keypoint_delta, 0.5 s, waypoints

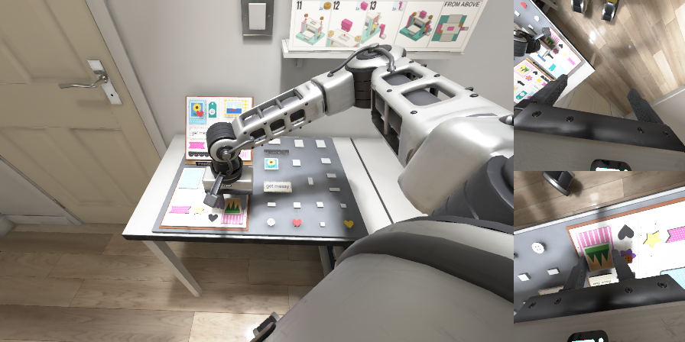R -65 444 304, 0 100 0, -100 0 3, 45. L -290 58 142, 0 100 0, -82 0 -57, 110. Base. Head -35 46. Camera 1287, 0 72 69, 100 0 0

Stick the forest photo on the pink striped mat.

R500505500516499499486499500 L500501500500500500500500500 B500500500
